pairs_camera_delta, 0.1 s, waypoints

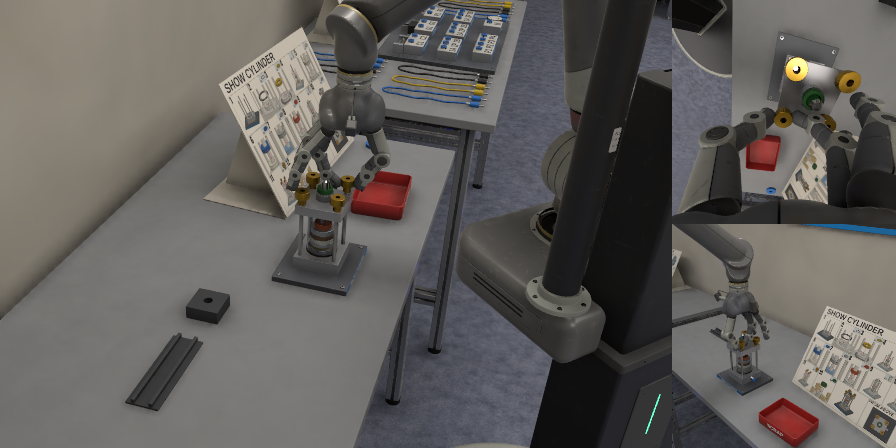R 20 -82 1400, -5 85 52, -99 -9 5, 20, tips 0 -23 175, 30 94 176, 0 19 177, -30 94 176. Base. Camera 824, 6 -86 -51

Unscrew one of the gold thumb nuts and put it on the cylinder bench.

position x=+1 y=-9 z=-5 rotation rx=+0.0 ry=+0.6 rz=+0.3 grip=-14 thumb thumb_x=+0 thumb_y=+6 thumb_z=-2 index index_x=+0 index_y=+0 index_z=+0 middle middle_x=+0 middle_y=-13 middle_z=-5 ring ring_x=+0 ring_y=+0 ring_z=+0 | base forward=+0 left=+0 turn_left=+0.0
